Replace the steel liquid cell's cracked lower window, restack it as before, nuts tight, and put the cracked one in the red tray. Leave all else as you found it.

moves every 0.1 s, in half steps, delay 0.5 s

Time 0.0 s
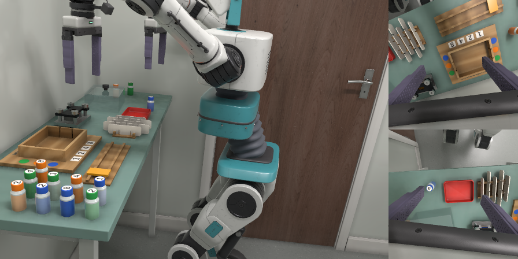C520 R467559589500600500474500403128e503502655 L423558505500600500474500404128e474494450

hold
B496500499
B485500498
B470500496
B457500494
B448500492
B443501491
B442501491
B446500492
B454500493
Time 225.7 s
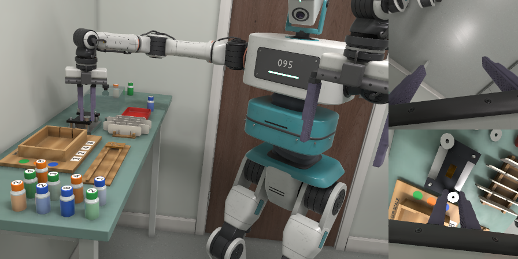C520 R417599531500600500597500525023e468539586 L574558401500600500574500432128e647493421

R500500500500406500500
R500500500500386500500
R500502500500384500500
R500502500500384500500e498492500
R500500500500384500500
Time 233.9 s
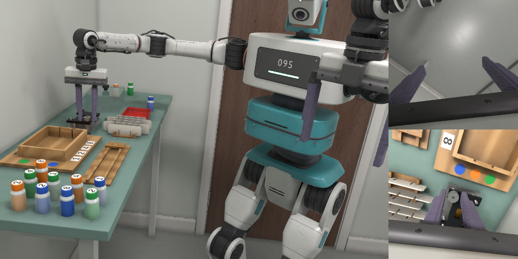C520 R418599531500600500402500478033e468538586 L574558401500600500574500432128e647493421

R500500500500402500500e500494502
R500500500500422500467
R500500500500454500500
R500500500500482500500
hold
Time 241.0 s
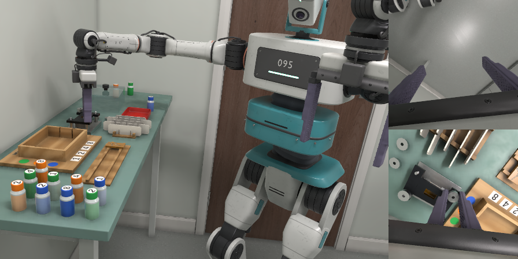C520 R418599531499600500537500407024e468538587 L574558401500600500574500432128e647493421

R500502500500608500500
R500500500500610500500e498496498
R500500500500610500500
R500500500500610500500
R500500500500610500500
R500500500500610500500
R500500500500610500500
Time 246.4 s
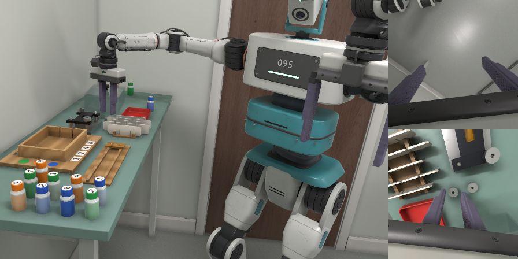C520 R427605569500600500407500538034e484536616 L574558402500600500574500432128e647493421

hold
R500516500
R500530500
R500528500
R500518500500500500466
R500508500
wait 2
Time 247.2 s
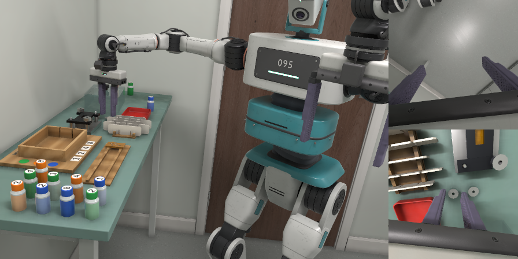C520 R427606568500600500405500531034e485536616 L574558401500600500574500432128e647493421

hold
hold
hold
hold
R500480500
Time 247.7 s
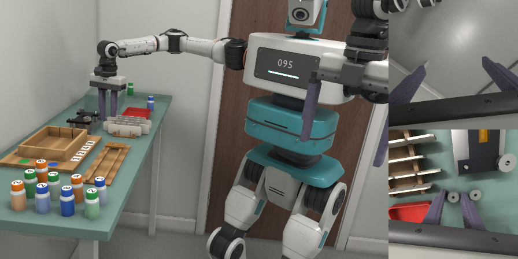C520 R427611568500600500405500531033e484537616 L574558401500600500574500432128e647493421

R500462500500492500500
R498452498500454500500
R496450494500414500500
R491446483500394500500
R486448473500388500500
R485462465500386500500
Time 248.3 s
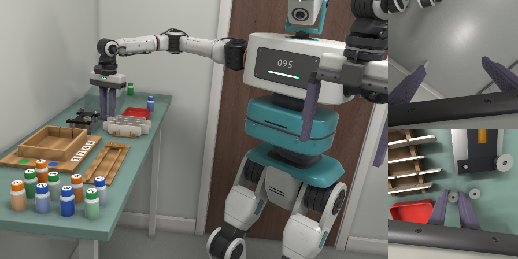C520 R427608568500600500405500530023e484536616 L574558401500600500574500432128e647493421

R481480460500384500500
R477496458500384500500
R479504458500386500500
R484508469500388500500
R489508481500398502500e489498485
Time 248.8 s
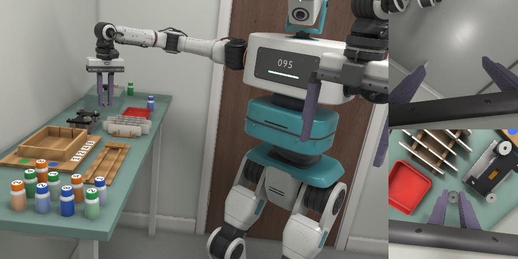C520 R425595565500600500410500456023e482536613 L574558401500600500574500432128e647493421

R495506492500438502500
hold
hold
hold
hold
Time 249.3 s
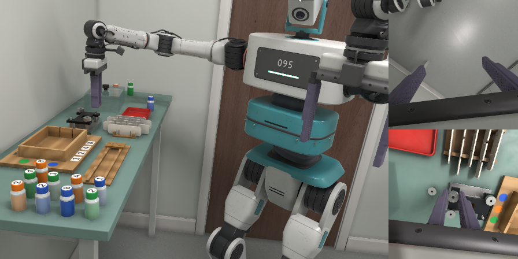C520 R419594554501600500508500400023e475539603 L574558401500600500574500432128e647493421

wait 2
R502508500
R502516500
R500516500
R500510500
R500508500
R500508500
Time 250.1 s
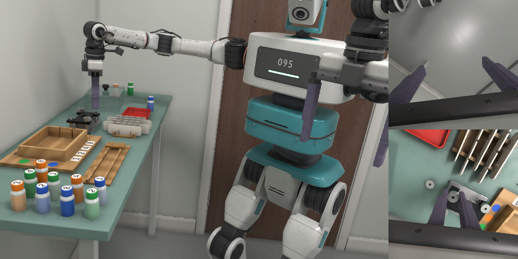C520 R419594553500600500526500403023e475538602 L574558401500600500574500432128e647493421

hold
hold
R500500500500548500500
R500500500500596500500
R500500500500612500500
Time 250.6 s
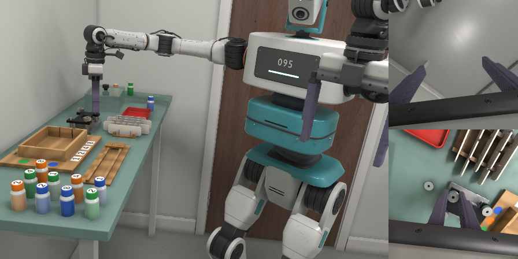C520 R419598553500600500526500403023e475539603 L574558401500600500574500432128e647493421

R500500500500612500500
R500500500500612500500
R500500500500614500500
R500500500500614500500
R500500500500614500500
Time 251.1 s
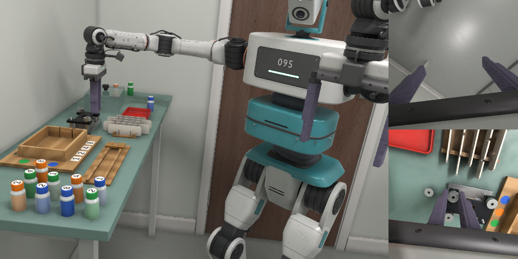C520 R419598553500600500500500400023e475539603 L574558401500600500574500432128e647493421

R500500500500614500500
R500500502500614500500
R502500502500612500500e500494502 Le500500502
R502500500500612500500
R502500500500614500500
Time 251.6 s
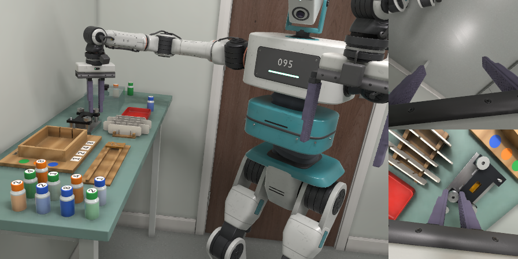C520 R419598553500600500407500463023e475539603 L574558401500600500574500432128e647493421

R502500500500614500500
R502500500500614500500
R502500500500614500500
R502500500500614500500
R502500500500612498500
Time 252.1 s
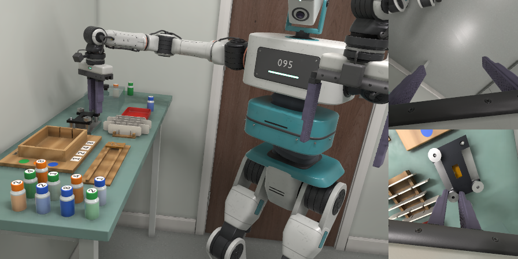C520 R419598553500600500417500556023e475539603 L574558401500600500574500432128e647493421

R502500500500612498500
R502500500502614500500
R502500500500614500500e498494502
R502500500500614500500
R502500500500614498500
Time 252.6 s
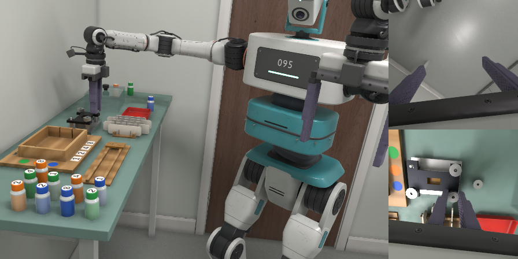C520 R419598553500600500523501597023e475539603 L574558401500600500574500432128e647493421

R502500500500606500510
R500500500500566500500
hold
hold
R500500500500492500500
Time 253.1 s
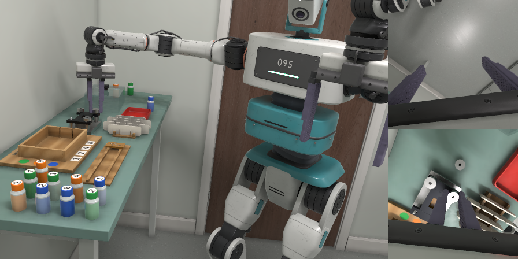C520 R419598553499600500594501535023e475539603 L574558401500600500574500432128e647493421

R500500500500450500500
R500500500500406500500
R500500500500388500500
R500500500500384500500
R500500500500382500500
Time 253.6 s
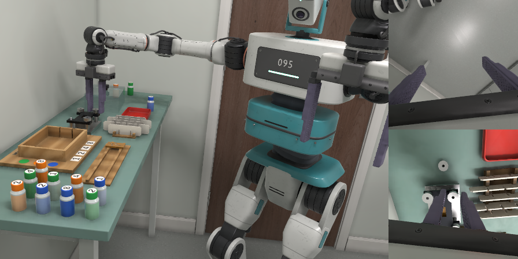C520 R419598554500600500597500474033e475539603 L574558401500600500574500432128e647493421

R500500500500384500500
R500500500500384500500
R500500500500384500500
R500500500500384500500e498494502
R500500500500382500500
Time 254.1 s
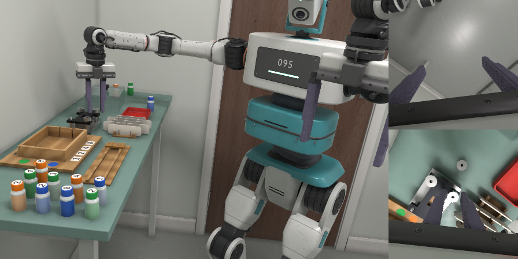C520 R419598553500600500590500543033e475539603 L574558401500600500574500432128e647493421

R500500500500382500500
R500502500500384500500
R500500500500384500500
R500500500500384500500
R500500500500384498500
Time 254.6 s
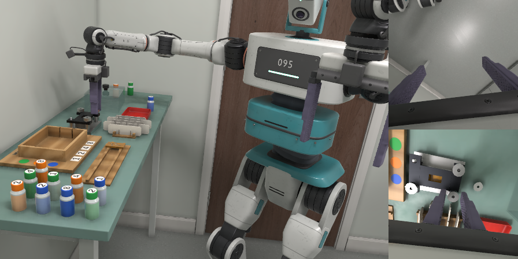C520 R419599553500600500489500599033e475539603 L574558401500600500574500432128e647493421

R500500500500384498500
R500500500500384500500
R500500500500382500500
R500500500500382500500
R500500500500384498500
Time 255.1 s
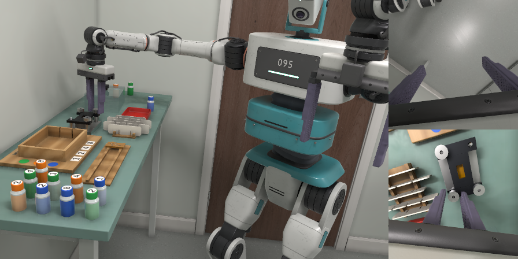C520 R419599553500600500406499533033e475539603 L574558401500600500574500432128e647493421

R500500500500384498500e498494500
R500500500500386500500
R500498500500402500500
R500500500500422500467
R500500500500454500500
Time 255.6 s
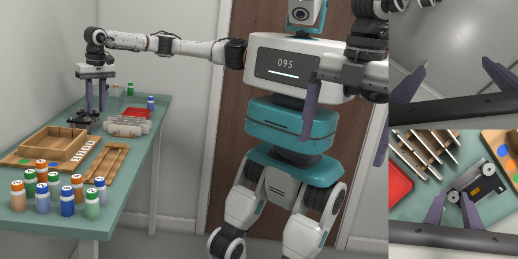C520 R419599553500600500429500429033e475540603 L574558401500600500574500432128e647493421

R500500500500482500500
hold
hold
hold
hold
